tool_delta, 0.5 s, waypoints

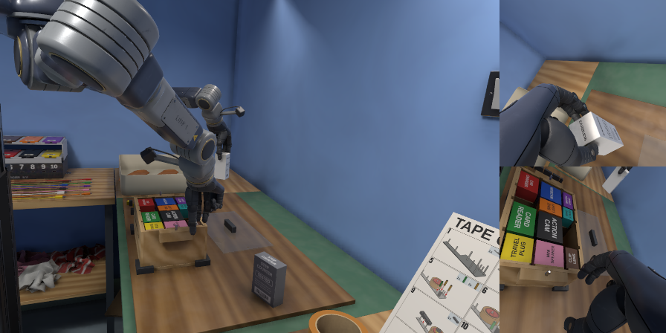R -101 309 745, 0 100 0, 12 0 99, 58, tips 15 10 124, 24 83 126, 6 83 126, -10 40 66, -22 39 59. L -83 233 1215, 1 100 2, -28 2 -96, 35, tips 15 -20 124, 24 -70 126, 6 -71 125, -10 -41 57, -21 -40 52. Base. Camera 462, 2 22 98, 100 -8 0

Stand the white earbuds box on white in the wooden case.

R389470502501500554500t500500500i500500500m500500500r500500499l500500500 L477584497502503571485t502487498i499507499m500505498r500498498l500499499
